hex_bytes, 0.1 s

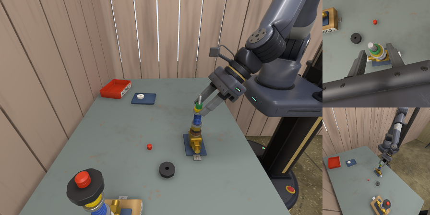R 115 277 407, -63 77 -6, -9 0 100, 46. Base. Camera 444, -1 56 83, 100 3 0

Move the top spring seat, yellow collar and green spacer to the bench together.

80380180E80080080095C800800800
